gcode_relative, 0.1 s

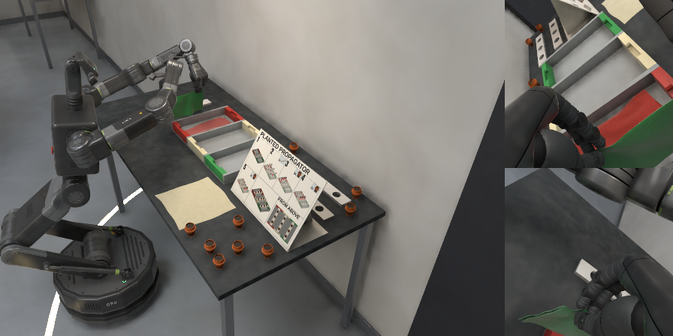R 460 210 203, 0 0 -100, -21 98 0, 0, tips 17 42 124, 23 58 124, 7 52 126, -10 43 56, -22 42 51. L 625 247 203, 0 0 -100, -21 98 0, 0, tips 15 -34 125, 24 -48 125, 7 -47 125, -10 -43 56, -22 -42 51. Base. Camera 172 -1706 1157, 29 75 -59, 93 -36 1

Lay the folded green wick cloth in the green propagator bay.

T1 G91 G1 X0.4 Y-0.7 Z0.0
T2 G91 G1 X0.4 Y-0.7 Z-0.1
M100 (base) 14.8 -25.9 0.0
